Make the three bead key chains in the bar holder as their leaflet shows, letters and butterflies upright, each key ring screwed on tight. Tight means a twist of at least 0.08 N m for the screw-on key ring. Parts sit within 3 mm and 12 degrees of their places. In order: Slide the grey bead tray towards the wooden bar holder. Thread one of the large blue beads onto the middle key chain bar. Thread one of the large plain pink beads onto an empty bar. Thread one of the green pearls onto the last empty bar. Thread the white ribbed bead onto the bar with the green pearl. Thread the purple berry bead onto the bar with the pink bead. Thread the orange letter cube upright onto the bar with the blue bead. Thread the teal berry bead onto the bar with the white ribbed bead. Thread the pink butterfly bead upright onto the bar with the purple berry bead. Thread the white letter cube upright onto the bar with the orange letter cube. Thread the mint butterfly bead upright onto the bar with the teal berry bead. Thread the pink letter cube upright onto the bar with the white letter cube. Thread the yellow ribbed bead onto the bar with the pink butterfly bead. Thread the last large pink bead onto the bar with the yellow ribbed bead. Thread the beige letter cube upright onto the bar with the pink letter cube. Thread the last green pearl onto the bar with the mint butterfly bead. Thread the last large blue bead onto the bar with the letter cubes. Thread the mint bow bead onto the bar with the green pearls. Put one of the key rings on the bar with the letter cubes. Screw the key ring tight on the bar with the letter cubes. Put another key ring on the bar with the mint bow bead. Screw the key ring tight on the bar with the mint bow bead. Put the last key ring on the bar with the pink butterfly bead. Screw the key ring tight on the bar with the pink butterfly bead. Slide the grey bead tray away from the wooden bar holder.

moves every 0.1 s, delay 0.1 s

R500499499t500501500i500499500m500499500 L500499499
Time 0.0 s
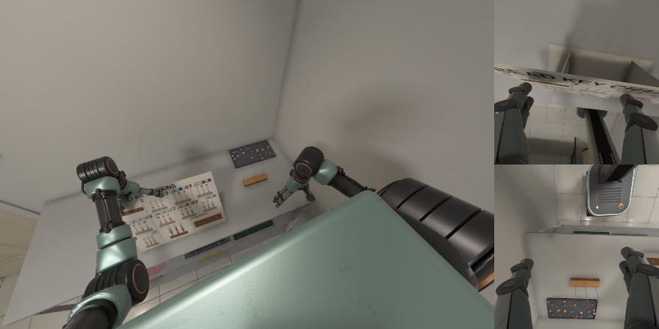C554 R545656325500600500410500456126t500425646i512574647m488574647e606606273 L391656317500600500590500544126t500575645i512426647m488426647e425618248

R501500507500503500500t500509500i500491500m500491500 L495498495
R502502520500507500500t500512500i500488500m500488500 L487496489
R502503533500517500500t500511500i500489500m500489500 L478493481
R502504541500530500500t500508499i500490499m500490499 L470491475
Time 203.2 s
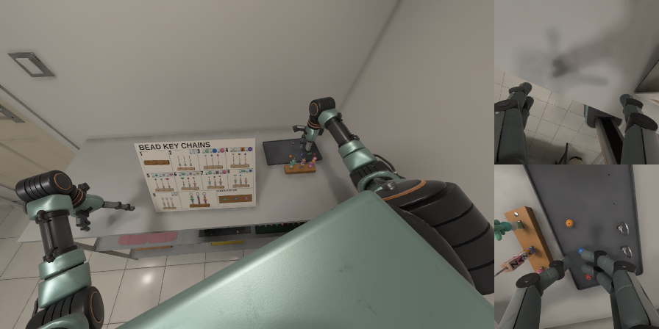C554 R571654386499600499517501598013t500485646i512514646m488514647e590601308 L371650301500600500590500544126t500575645i512426647m488426647e406616233

R501511501
R500503499501500500500
hold
hold
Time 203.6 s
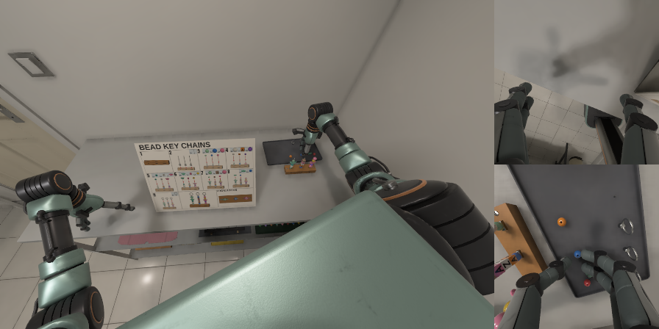C554 R571658387500600500519500598013t500485646i512514646m488514647e587602309 L371650301500600500590500544126t500575645i512426647m488426647e406616233

R500506499
R499512499
R499513499
R500509499
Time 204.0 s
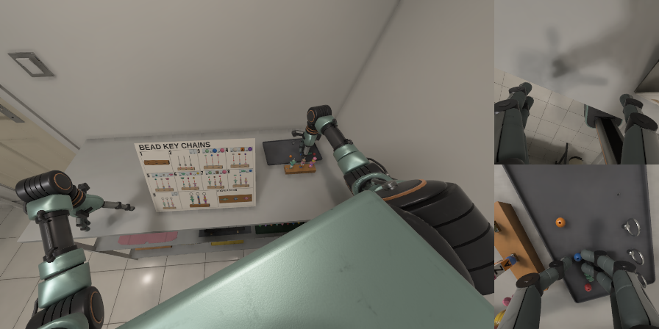C554 R571662387500600500519500598013t500485646i512514646m488514647e586603309 L371650301500600500590500544126t500575645i512426647m488426647e406616233

R500504499
hold
hold
Rt500505499i500497500m500496500
Rt500506499i500496500m500495500
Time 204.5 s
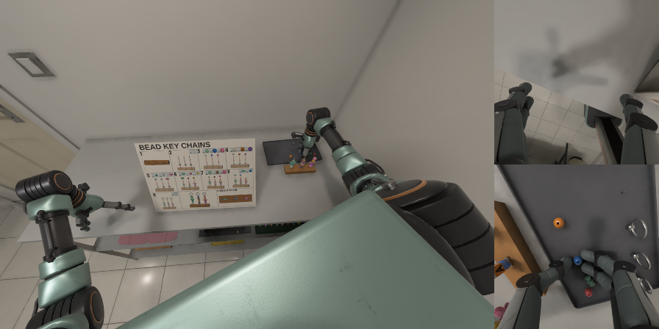C554 R571664387500600500519500598013t500484646i512514646m488514647e585604308 L371650301500600500590500544126t500575645i512426647m488426647e406616233

Rt500506500i500496500m500495500
Rt500505500i500496500m500494500
Rt500499500i500495500m500494500
Rt500501499i500499500m500496499
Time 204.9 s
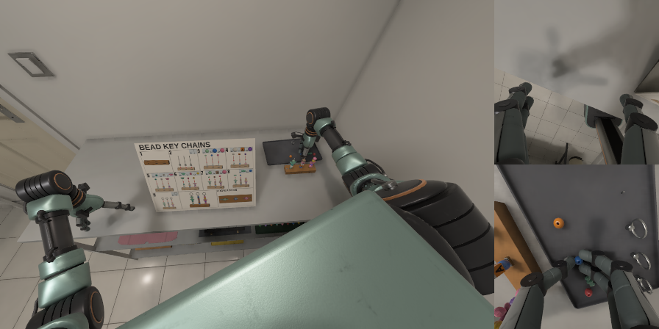C554 R571664387500600500519500598004t500490646i512511647m488510647e585604308 L371650301500600500590500544126t500575645i512426647m488426647e406616233

R500498499t500503498i500499499m500499498
R500490499m500500499
R500482499t500504499
R500486498
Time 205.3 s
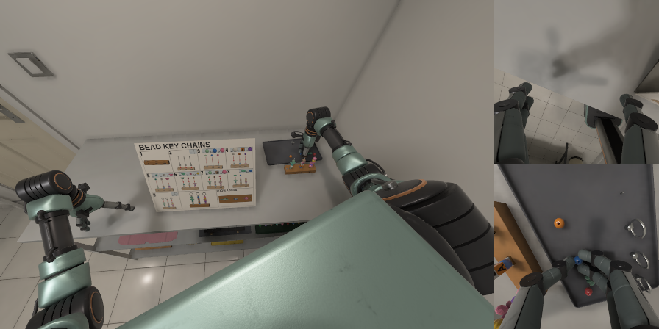C554 R571663387500600500519500598003t500489645i512511647m488509647e586604308 L371650301500600500590500544126t500575645i512426647m488426647e406616233

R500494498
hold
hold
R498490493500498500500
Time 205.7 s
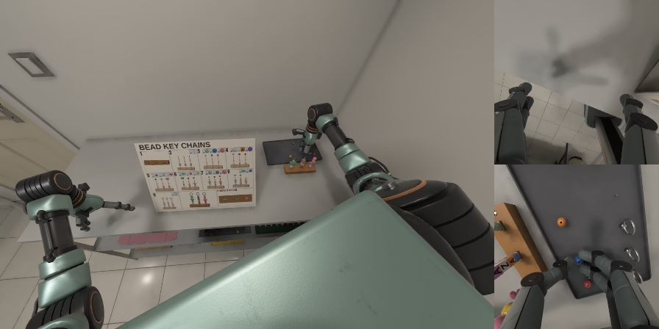C554 R571659387500600500519500598003t500490646i512511647m488510647e587603309 L371650301500600500590500544126t500575645i512426647m488426647e406616233

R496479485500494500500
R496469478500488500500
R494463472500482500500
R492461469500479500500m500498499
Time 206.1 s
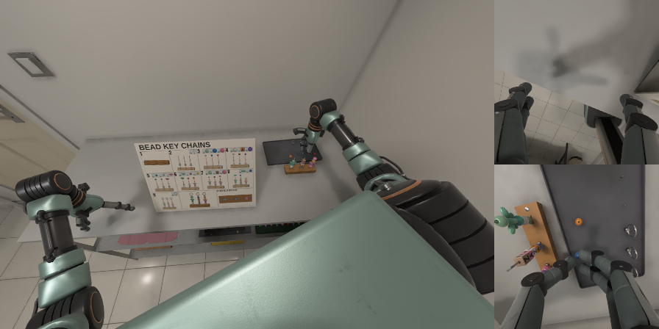C554 R569649380500600500506500600001t500491645i512510646m488509647e594600306 L371650301500600500590500544126t500575645i512426647m488426647e406616233

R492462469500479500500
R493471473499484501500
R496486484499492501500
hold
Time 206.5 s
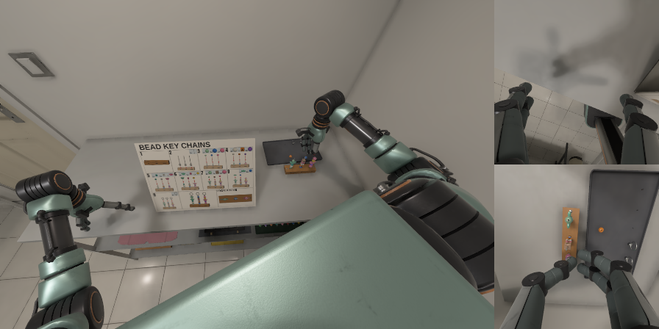C554 R566636369501600501479500598000t500492645i512510646m488508646e608588302 L371650301500600500590500544126t500575645i512426647m488426647e406616234

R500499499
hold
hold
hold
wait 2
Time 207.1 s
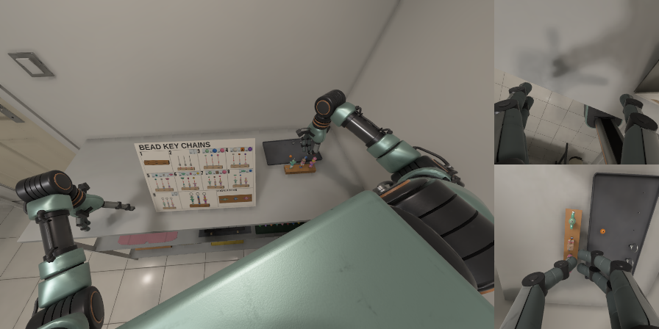C554 R566636368500600500479500598000t500492645i512510646m488508646e609587302 L371650301500600500590500544126t500575645i512426647m488426647e406616234

hold
R505506505500491500500
R511512513500481500500t500499500i500501500m500501500
R513515516500472500500t500496500i500503500m500504500
R513517517501464500500t500493501i500504501m500506501
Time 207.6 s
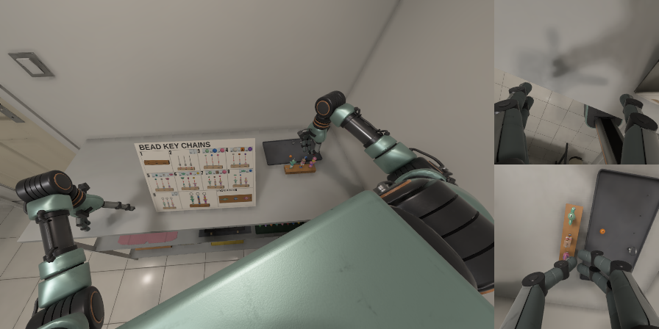C554 R568639371500600500466500594000t500492645i512510646m488508646e607589302 L371650301500600500590500544126t500575645i512426647m488426647e406616234

R513519516501460500500t500493501i500504501m500506501
R512519514501460499500
R510521512500461499500t500498500m500502500
R508522510500465500500i500501500
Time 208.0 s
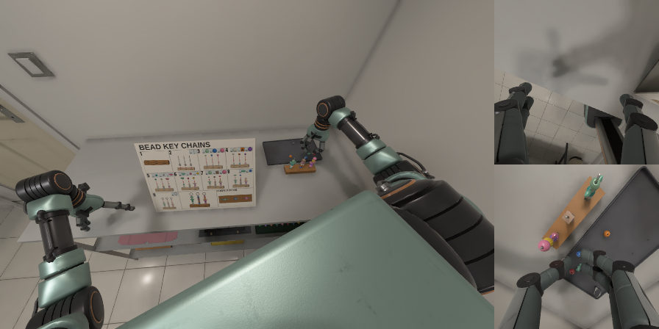C554 R574647378500600500420500560012t500485646i512514647m488514647e601595304 L371650301500600500590500544126t500575645i512426647m488426647e406616234

R505522506501477500500
R503520502501489499500
R501510500501496499500
R500502499
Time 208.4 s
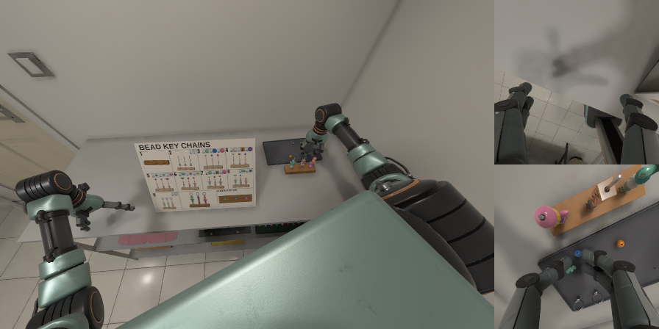C554 R577657382500600500404500528013t500485646i512515647m488514647e596599304 L371650301500600500590500544126t500575645i512426647m488426647e406616233

R500499499500500500500
hold
R500498499
hold
